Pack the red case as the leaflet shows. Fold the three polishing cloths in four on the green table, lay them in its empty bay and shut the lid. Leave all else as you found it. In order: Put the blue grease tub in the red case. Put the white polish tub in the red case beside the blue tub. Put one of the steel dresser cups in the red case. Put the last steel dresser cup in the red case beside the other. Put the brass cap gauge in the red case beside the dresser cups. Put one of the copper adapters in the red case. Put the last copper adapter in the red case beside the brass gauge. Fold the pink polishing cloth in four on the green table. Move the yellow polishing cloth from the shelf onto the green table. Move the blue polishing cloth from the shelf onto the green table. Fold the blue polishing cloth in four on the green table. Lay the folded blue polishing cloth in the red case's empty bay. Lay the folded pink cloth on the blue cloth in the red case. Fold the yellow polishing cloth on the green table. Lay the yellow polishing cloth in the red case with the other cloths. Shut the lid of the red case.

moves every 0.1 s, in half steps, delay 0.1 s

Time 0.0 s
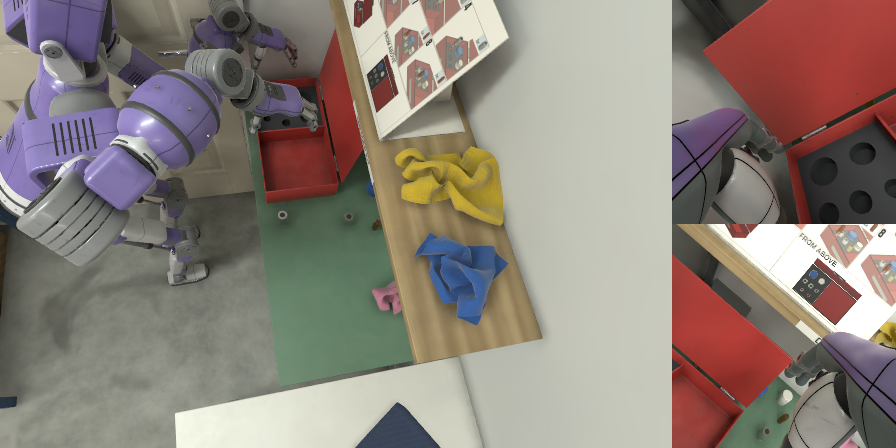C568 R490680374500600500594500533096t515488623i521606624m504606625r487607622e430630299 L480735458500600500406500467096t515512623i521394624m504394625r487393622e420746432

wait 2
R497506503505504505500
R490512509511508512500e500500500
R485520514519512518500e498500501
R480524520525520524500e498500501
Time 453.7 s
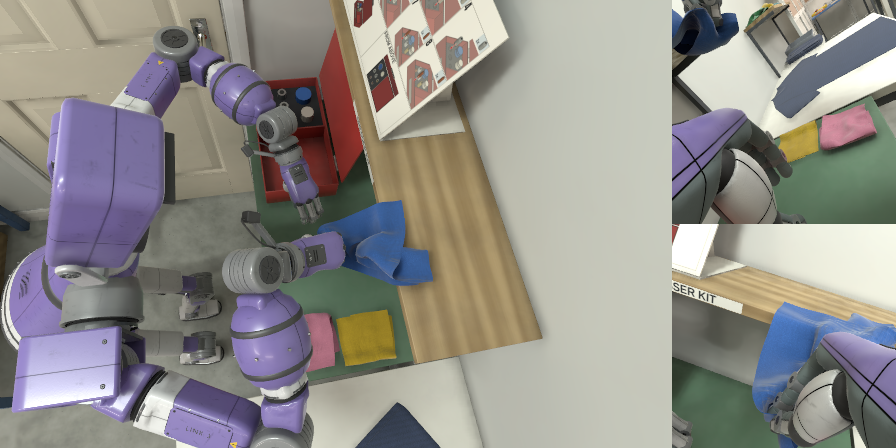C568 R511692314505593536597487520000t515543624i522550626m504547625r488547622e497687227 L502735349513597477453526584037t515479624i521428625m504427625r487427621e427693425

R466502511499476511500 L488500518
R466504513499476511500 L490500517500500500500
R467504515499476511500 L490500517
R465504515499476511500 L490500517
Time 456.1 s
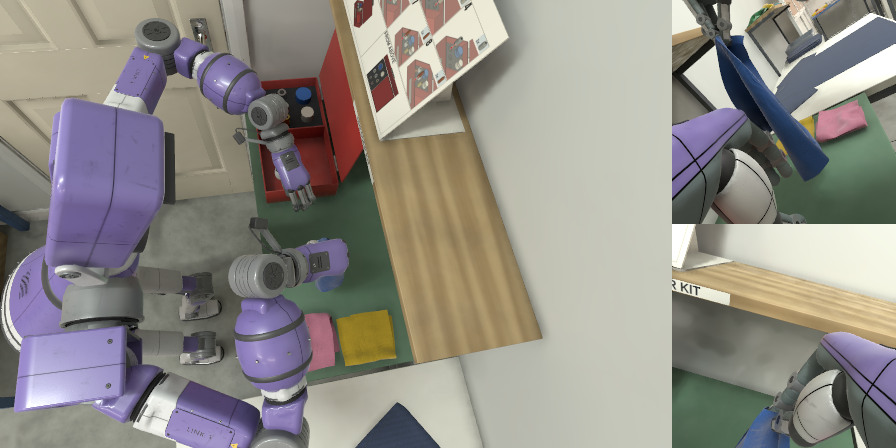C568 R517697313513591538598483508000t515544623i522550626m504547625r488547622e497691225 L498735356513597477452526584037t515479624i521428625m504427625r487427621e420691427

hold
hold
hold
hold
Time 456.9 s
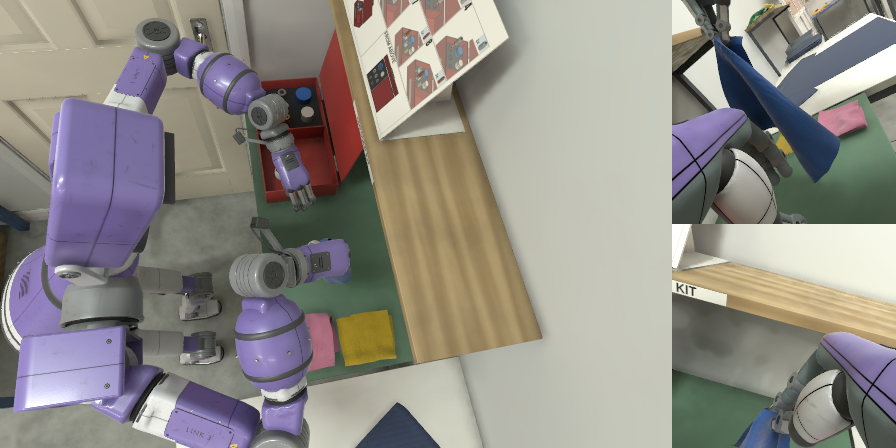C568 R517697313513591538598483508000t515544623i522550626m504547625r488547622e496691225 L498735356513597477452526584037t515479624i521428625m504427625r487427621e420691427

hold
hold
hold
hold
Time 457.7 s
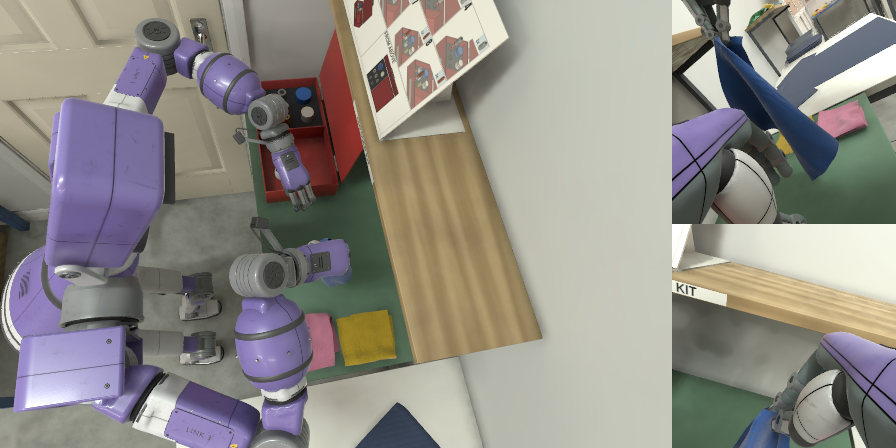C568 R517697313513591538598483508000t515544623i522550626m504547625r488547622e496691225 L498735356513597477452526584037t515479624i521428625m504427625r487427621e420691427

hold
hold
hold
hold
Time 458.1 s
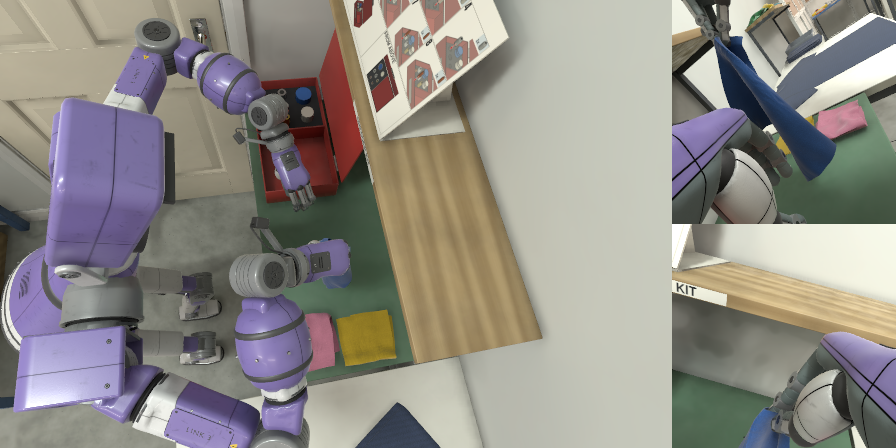C568 R517697313513591538598483508000t515544623i522550626m504547625r488547622e496691225 L498735356513597477452526584037t515479624i521428625m504427625r487427621e420691427

hold
hold
hold
hold
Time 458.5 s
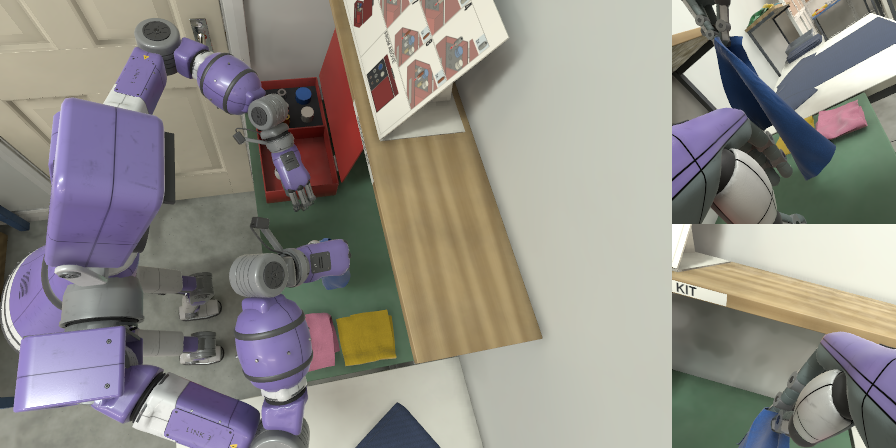C568 R517697313513591538598483508000t515544623i522550626m504547625r488547622e496691225 L498735356513597477452526584037t515479624i521428625m504427625r487427621e420691427

hold
hold
hold
hold
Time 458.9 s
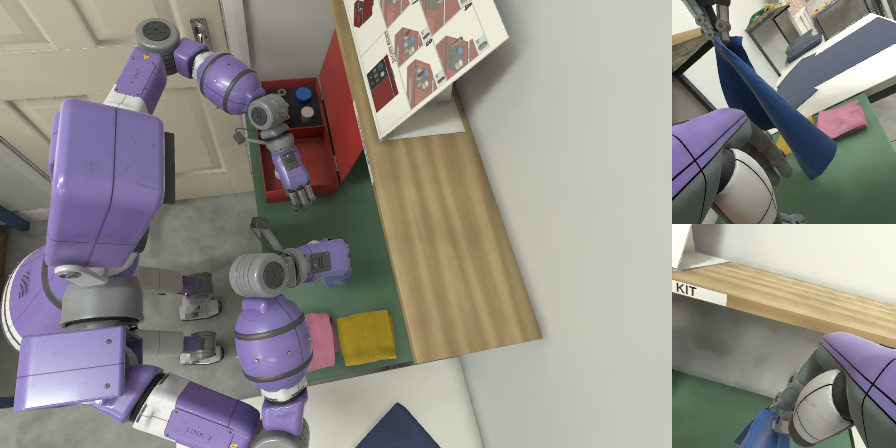C568 R517697313513591538598483508000t515544623i522550626m504547625r488547622e496691225 L498735356513597477452526584037t515479624i521428625m504427625r487427621e420691427

hold
hold
hold
hold
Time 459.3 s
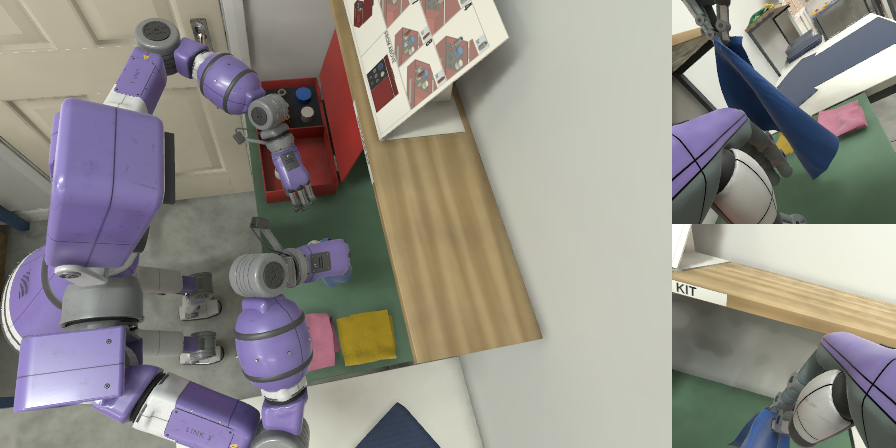C568 R517697313513591538598483508000t515544623i522550626m504547625r488547622e496691225 L498735356513597477452526584037t515479624i521428625m504427625r487427621e420691427

hold
hold
hold
hold
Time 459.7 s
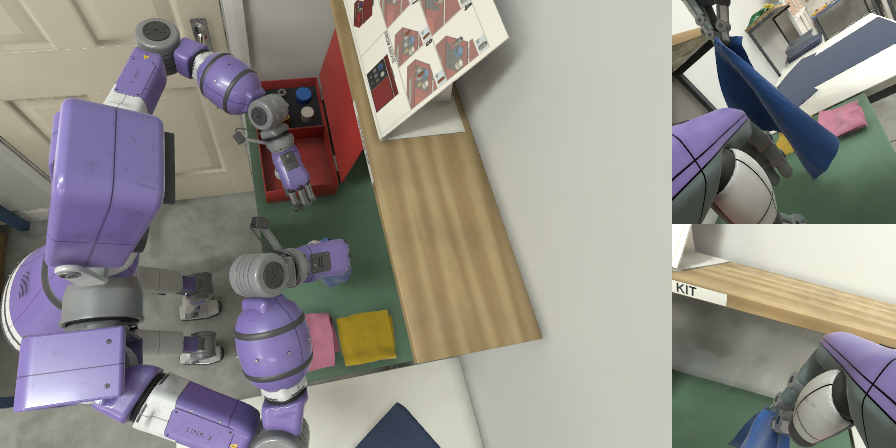C568 R517697313513591538598483508000t515544623i522550626m504547625r488547622e496691225 L498735356513597477452526584037t515479624i521428625m504427625r487427621e420691427

hold
hold
hold
hold
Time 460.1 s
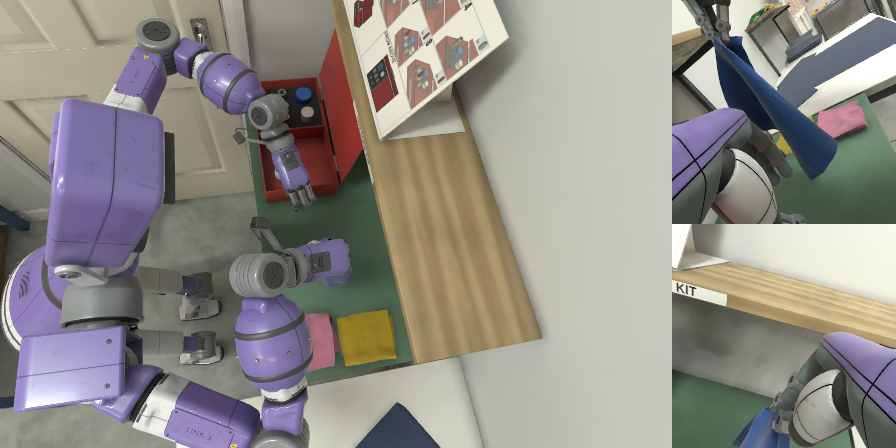C568 R517697313513591538598483508000t515544623i522550626m504547625r488547622e496691225 L498735356513597477452526584037t515479624i521428625m504427625r487427621e420691427

hold
hold
hold
hold
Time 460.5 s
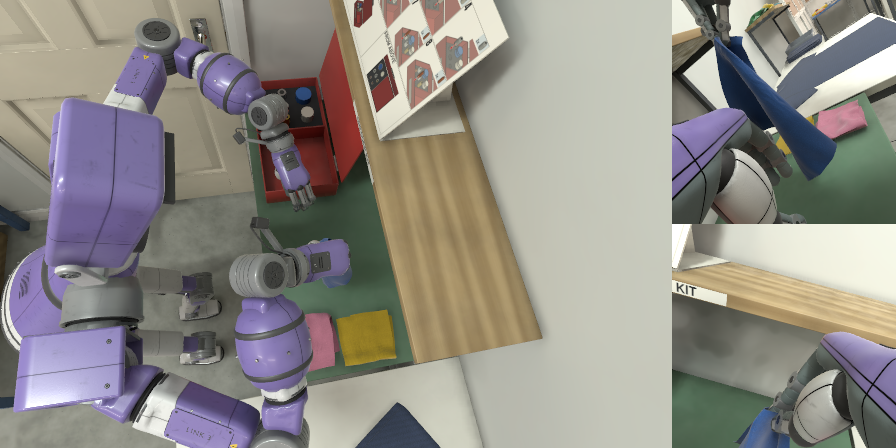C568 R517697313513591538598483508000t515544623i522550626m504547625r488547622e496691225 L498735356513597477452526584037t515479624i521428625m504427625r487427621e420691427

hold
hold
hold
hold
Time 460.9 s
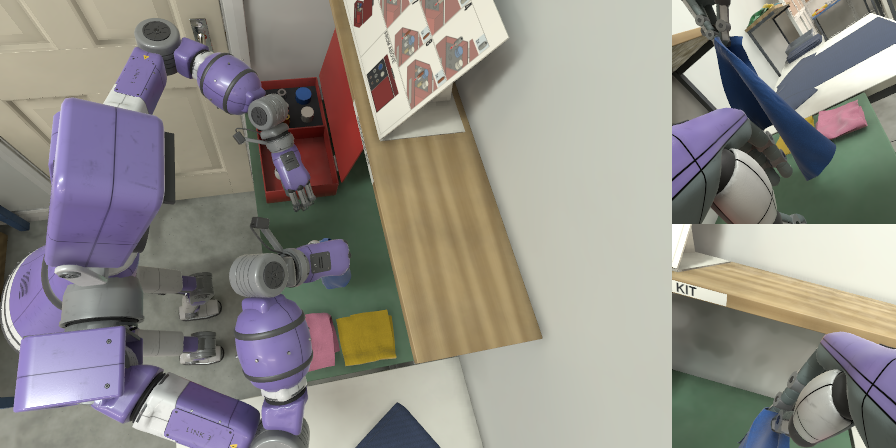C568 R517697313513591538598483508000t515544623i522550626m504547625r488547622e496691225 L498735356513597477452526584037t515479624i521428625m504427625r487427621e420691427

hold
hold
hold
L504500499499496502500t500505500i500495500m500495500r500495500
L508498500495492505500t500508500i500492500m500492500r500492500
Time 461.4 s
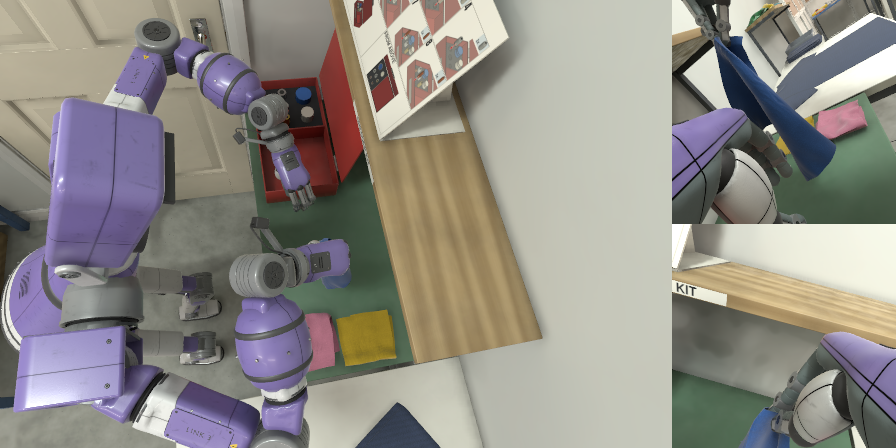C568 R517697313513591538598483508000t515544623i522550626m504547625r488547622e496691225 L498735356512597477451526583039t515480624i521426625m504426625r487426621e420691427

L514496498490486511500
L518494497488480516500m500497500
L520492499486478518500
L522492498486476518500
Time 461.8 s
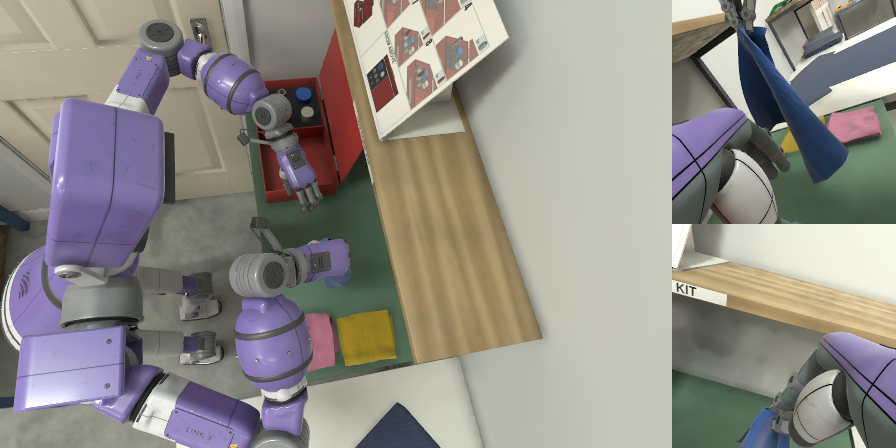C568 R517697313513591538598483508000t515544623i522550626m504547625r488547622e496691225 L501734355505595470438526574052t515487624i521420625m504420625r487419621e422692426

L522494496486476518500
L522494498487476520500
L522492498487476520500
L522492498486476518500
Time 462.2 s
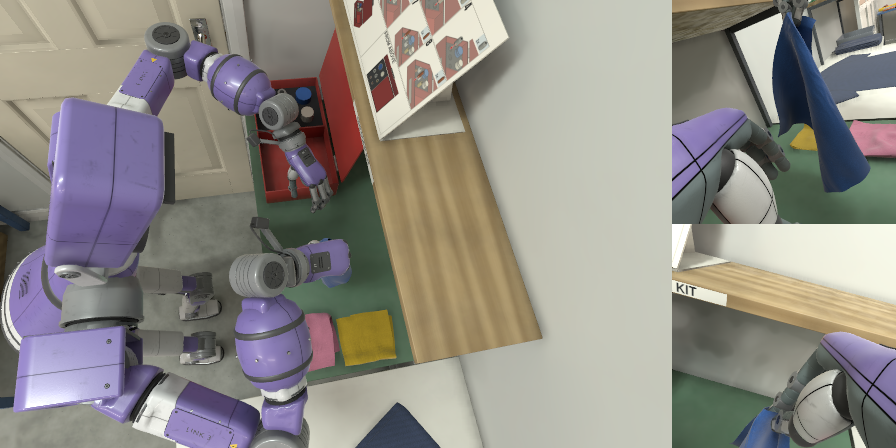C568 R518697313513591538598483508000t515544623i522550626m504547625r488547622e497691225 L506732354497592460420522556052t515487624i521420625m504420625r487419621e426693426

L522494498486474518500
L522494496486476518500
L523494494484476517500
Ri496474486 L523494492483476515500
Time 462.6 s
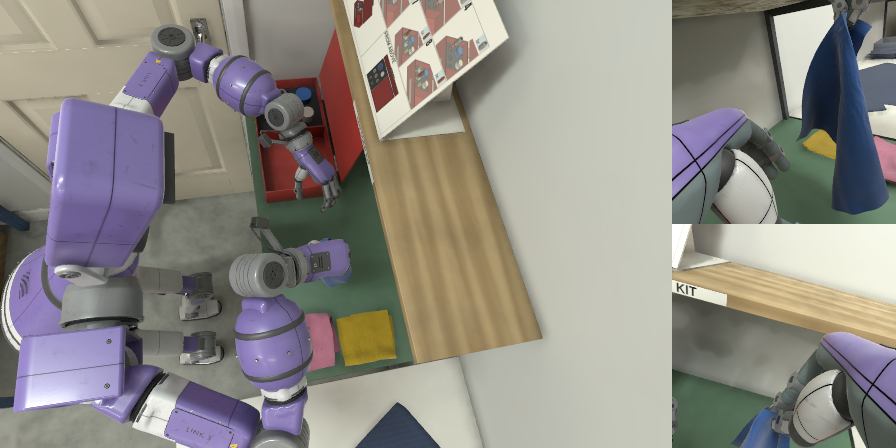C568 R517697313513591538598483508000t515544623i522550626m504547625r488547622e497691225 L511730353493586449409516538052t515487624i521420625m504420625r487419621e428693425

L524494488481476513500
L525494483478476510500
L526494481477476508500e510500497
L526494481477476508500e512498497
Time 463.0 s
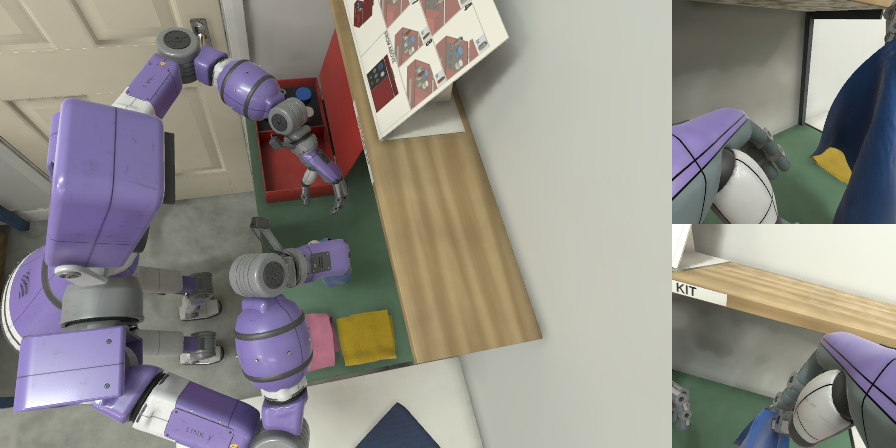C568 R517697313513591538598483508000t515544623i522550626m504547625r488547622e496691225 L517728348497576435403513519052t515487624i521420625m504420625r487419621e431694424

L526494481477476508500
L526496481477476508500
L526496481477474508500
L526494479478474510500
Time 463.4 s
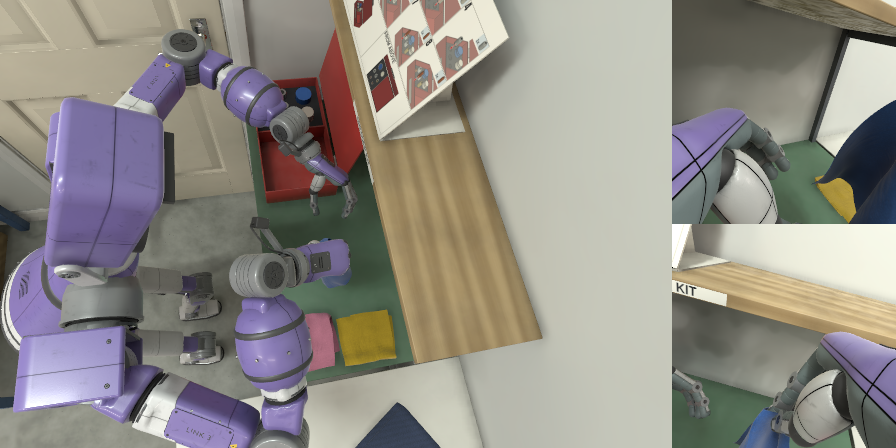C568 R517697313513591538598483508000t515544623i522550626m504547625r488547622e496691225 L523727344505564423400507499052t515487624i521420625m504420625r487419621e434695423

L524494479480478509500
L520496482481480507500
L515496488485482504500
L510496491488488503500
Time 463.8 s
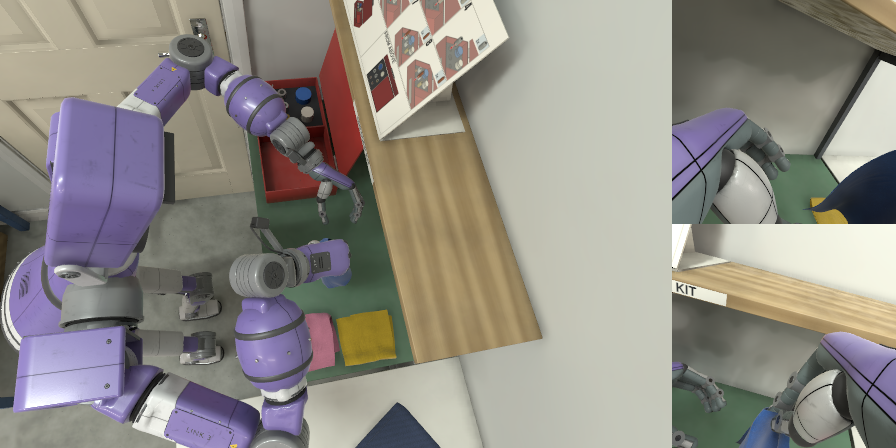C568 R518697313513591538598483508000t515544623i522550626m504547625r488547622e496691225 L527726340513555417401502486052t515487624i521420625m504420625r487419621e437697422

L507498494
L504500499498498501500
hold
hold
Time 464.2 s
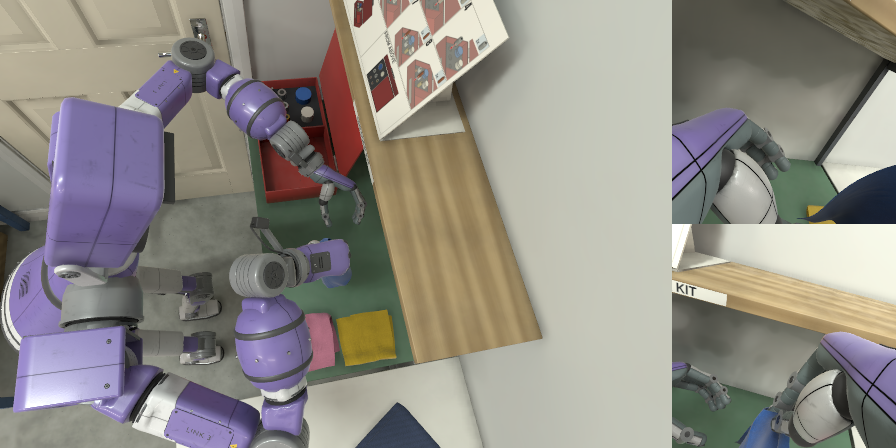C568 R517697313513591538598483508000t515544623i522550626m504547625r488547622e496691225 L528725339514553416401501483052t515487624i521420625m504420625r487419621e437698422

hold
L501502496t500494501i500505501m500505500r500505500
L502506491
L502510485t500495500i500505500m500505500r500505500
L505512480501500502500t501491499i500505499
